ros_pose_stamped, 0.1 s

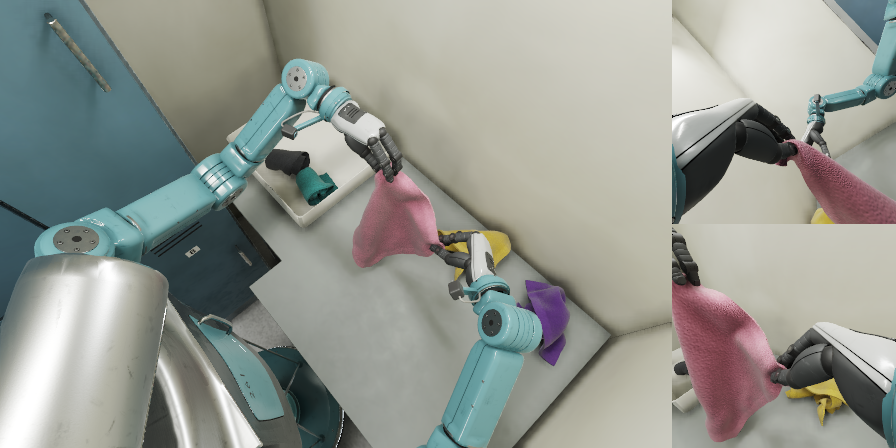R 562 -62 1031, -15 74 -66, 96 26 7, 0, tips 15 38 125, 22 51 126, 5 49 125. L 540 72 1164, 8 -65 -75, -9 75 -66, 0, tips 18 -42 124, 23 -56 126, 5 -51 126. Base. Camera 258 -181 1744, 23 37 -90, 76 -64 -7
right_pose: {position: {x: 0.5622, y: -0.0618, z: 1.0312}, orientation: {x: -0.541, y: -0.731, z: -0.277, w: 0.309}}
right_gripper: {position: 0.0000}
right_thumb: {thumb_x: 0.0150, thumb_y: 0.0382, thumb_z: 0.1254}
right_index: {index_x: 0.0215, index_y: 0.0511, index_z: 0.1259}
right_middle: {middle_x: 0.0050, middle_y: 0.0492, middle_z: 0.1250}
left_pose: {position: {x: 0.5402, y: 0.0724, z: 1.1636}, orientation: {x: -0.057, y: 0.934, z: -0.352, w: 0.021}}
left_gripper: {position: 0.0000}
left_thumb: {thumb_x: 0.0185, thumb_y: -0.0420, thumb_z: 0.1244}
left_index: {index_x: 0.0233, index_y: -0.0563, index_z: 0.1257}
left_middle: {middle_x: 0.0051, middle_y: -0.0514, middle_z: 0.1256}
base: {forward: 0.0000, left: 0.0000, turn_left: 0.000}

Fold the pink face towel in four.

right_pose: {position: {x: 0.5644, y: -0.0692, z: 1.0381}, orientation: {x: -0.564, y: -0.736, z: -0.266, w: 0.263}}
right_thumb: {thumb_x: 0.0184, thumb_y: 0.0716, thumb_z: 0.1099}
right_index: {index_x: 0.0187, index_y: 0.0297, index_z: 0.1157}
right_middle: {middle_x: 0.0050, middle_y: 0.0400, middle_z: 0.1200}
left_pose: {position: {x: 0.5444, y: 0.0778, z: 1.1558}, orientation: {x: -0.057, y: 0.937, z: -0.343, w: 0.022}}
left_thumb: {thumb_x: 0.0187, thumb_y: -0.0698, thumb_z: 0.1108}
left_index: {index_x: 0.0200, index_y: -0.0369, index_z: 0.1168}
left_middle: {middle_x: 0.0046, middle_y: -0.0414, middle_z: 0.1195}
